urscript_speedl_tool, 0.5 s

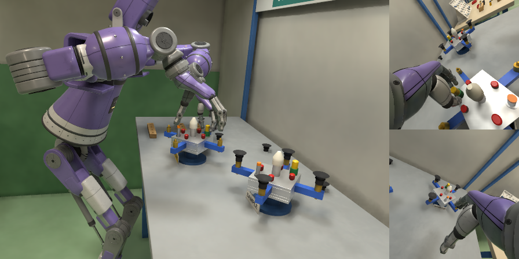R 25 218 734, 0 100 0, 99 0 -13, 96, tips 15 -12 123, 21 106 124, 4 106 125, -13 107 122. L 70 333 1072, 0 100 0, -77 0 64, 31, tips 15 -24 124, 24 -70 125, 6 -71 125, -10 -41 59. Base. Camera 468, 2 31 95, 100 -6 0

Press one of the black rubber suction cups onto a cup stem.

speedl(in_tool([0.000, 0.000, 0.000, 0.00, 0.00, 0.00]), a=5) # right
rq_move(0) # right
set_thumb([0.000, 0.000, 0.000]) # right
set_index([0.000, 0.000, 0.000]) # right
set_middle([0.000, 0.000, 0.000]) # right
set_ring([0.000, 0.000, 0.000]) # right
speedl(in_tool([0.000, 0.000, -0.001, 0.00, 0.00, 0.00]), a=5) # left
rq_move(108) # left
set_thumb([0.000, 0.013, 0.000]) # left
set_index([0.000, -0.014, 0.000]) # left
set_middle([0.000, -0.012, 0.000]) # left
set_ring([0.000, 0.001, 0.006]) # left
set_base([0.000, 0.000, 0.000])
